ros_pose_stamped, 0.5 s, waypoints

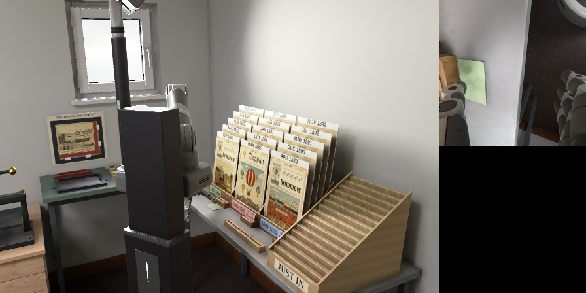R 521 246 9, 29 -18 -94, -80 49 -34, 152, tips 0 -93 176, 30 90 178, 0 90 178, -30 91 178. Base. Camera -1078 -909 820, 82 52 -23, 53 -85 -3
pose: {position: {x: 0.5207, y: 0.2458, z: 0.0087}, orientation: {x: -0.483, y: 0.858, z: -0.150, w: 0.085}}
gripper: {position: 0.1523}
thumb: {thumb_x: 0.0000, thumb_y: -0.0928, thumb_z: 0.1760}
index: {index_x: 0.0303, index_y: 0.0904, index_z: 0.1779}
middle: {middle_x: 0.0000, middle_y: 0.0904, middle_z: 0.1779}
ring: {ring_x: -0.0303, ring_y: 0.0909, ring_z: 0.1777}
base: {forward: 0.0000, left: 0.0000, turn_left: 0.000}

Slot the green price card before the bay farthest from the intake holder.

pose: {position: {x: 0.5224, y: 0.2453, z: -0.0053}, orientation: {x: -0.483, y: 0.857, z: -0.156, w: 0.084}}
thumb: {thumb_x: 0.0000, thumb_y: -0.0931, thumb_z: 0.1760}
index: {index_x: 0.0303, index_y: 0.0906, index_z: 0.1778}
middle: {middle_x: 0.0000, middle_y: 0.0906, middle_z: 0.1779}
ring: {ring_x: -0.0303, ring_y: 0.0903, ring_z: 0.1776}
